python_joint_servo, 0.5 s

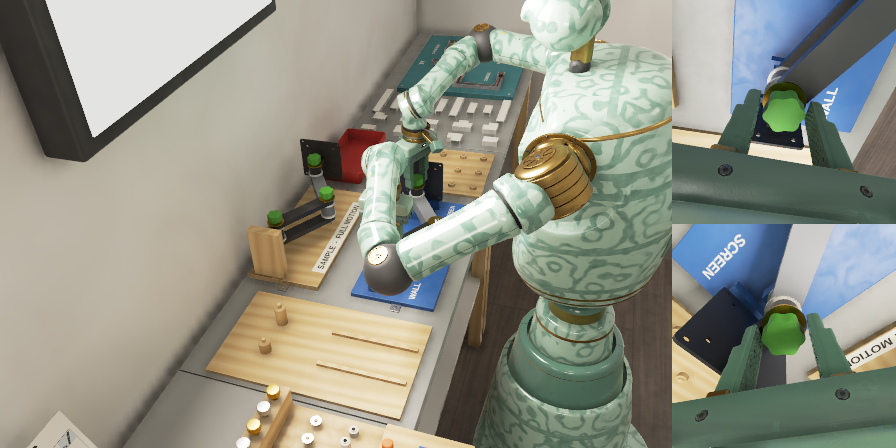R joints 93 34 -100 111 111 -96 129, 429 -125 117, 0 0 -100, 38 92 0, 41. L joints 65 33 -69 113 112 -128 -150, 414 124 107, 0 0 -100, -100 -2 0, 41. Torso joints 332. Base. Camera -27 1202 1018, 38 -71 -59, -91 -41 -8
right.servo_j([1.622, 0.601, -1.737, 1.930, 1.944, -1.673, 2.245])
right.gripper.move(0.041)
left.servo_j([1.137, 0.572, -1.201, 1.978, 1.956, -2.235, -2.618])
left.gripper.move(0.041)
torso.move(0.332)
base.move(0.000, 0.000, 0.000)

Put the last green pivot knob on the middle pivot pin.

right.servo_j([1.741, 0.617, -1.715, 1.964, 2.091, -1.737, 2.246])
right.gripper.move(0.048)
left.servo_j([1.246, 0.639, -1.209, 2.041, 2.100, -2.259, -2.563])
left.gripper.move(0.060)
